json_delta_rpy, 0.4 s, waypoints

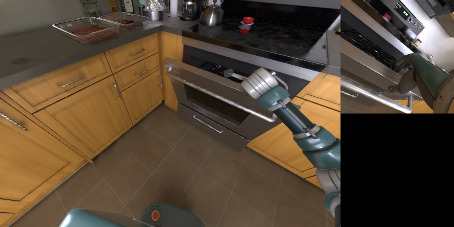R 679 -211 826, 41 -17 -90, 82 -36 44, 70, tips 15 4 124, 21 89 126, 4 90 125, -12 90 122, -27 90 109. Base. Head 16 49. Camera 128 18 1181, 63 18 -75, 27 -96 0

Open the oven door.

{"arm": {"position": {"x": 5.6, "y": -2.3, "z": -51.1}, "rotation": {"roll": 0.5, "pitch": 1.2, "yaw": 0.1}, "grip": 0.72, "thumb": {"thumb_x": 0.0, "thumb_y": -0.1, "thumb_z": 0.0}, "index": {"index_x": 0.0, "index_y": -0.4, "index_z": 0.0}, "middle": {"middle_x": -0.1, "middle_y": 0.3, "middle_z": 0.0}, "ring": {"ring_x": 0.0, "ring_y": -0.2, "ring_z": 0.0}, "little": {"little_x": -0.7, "little_y": 0.5, "little_z": -0.2}}, "base": {"forward": -0.1, "left": 0.0, "turn_left": 0.0}}
